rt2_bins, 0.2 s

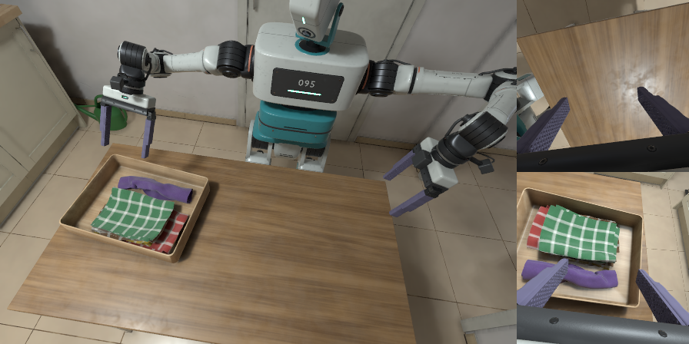R 362 -505 195, 53 -15 -83, -11 -99 11, 114. L 391 278 198, 3 -26 -97, 100 -3 4, 114. Base. Camera 829 -77 800, -59 -3 -80, -14 99 6

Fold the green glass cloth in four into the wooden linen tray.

0 110 110 124 132 113 135 13 121 125 131 132 125 128 15 128 128 128
